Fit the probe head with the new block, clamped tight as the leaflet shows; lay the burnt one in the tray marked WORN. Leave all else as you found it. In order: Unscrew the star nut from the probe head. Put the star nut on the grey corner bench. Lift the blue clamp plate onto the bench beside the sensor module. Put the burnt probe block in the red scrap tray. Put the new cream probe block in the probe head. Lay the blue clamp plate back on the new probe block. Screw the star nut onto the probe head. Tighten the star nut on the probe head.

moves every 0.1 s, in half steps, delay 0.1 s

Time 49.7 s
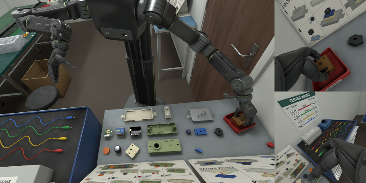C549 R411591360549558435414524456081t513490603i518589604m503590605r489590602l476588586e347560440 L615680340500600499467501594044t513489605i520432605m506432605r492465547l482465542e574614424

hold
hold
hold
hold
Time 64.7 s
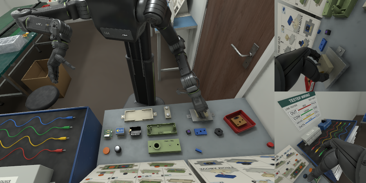C549 R411591360550558435414524456081t513490603i518589604m503590605r489590602l476588586e347560440 L570679353546589500499500600044t513490604i519432605m505432606r492464547l482465543e549629450

hold
L499506502
hold
hold
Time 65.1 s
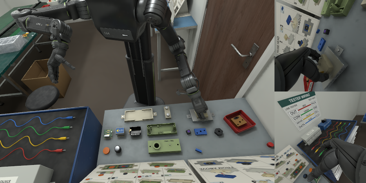C549 R411591360550558435414524456081t513490603i518589604m503590605r489590602l476588586e347560440 L570681353546589500499500600044t513490604i519432605m505432606r492464547l482465543e548630450

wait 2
L502502501t500487499i500506500m500507499
Lt500499500i500501500m500501500
Lt500501500i500499500m500499500
Lt500501500i500498500m500498500
Lt500501500i500497500m500498500
L502500501t500502500i500496500m500497500
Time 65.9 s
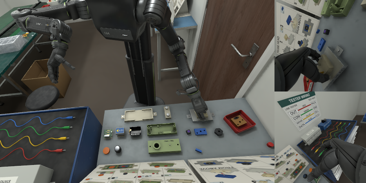C549 R410591360550558435414524456081t513490603i518589604m503590605r489590602l476588586e347560440 L570681353546589500499500600049t512492604i519431605m505431606r492464547l482465543e548630450

L501486503t500507500i501491500m500493500r500500501l500501501
L501470503t500505500i501490500m500494500r500502505l500502504
L501446503i501494500r500501503l500501503
L501430498499500502500i501500500r500502505l501501503
L499424483498500511500i500503500r500501504l501500504
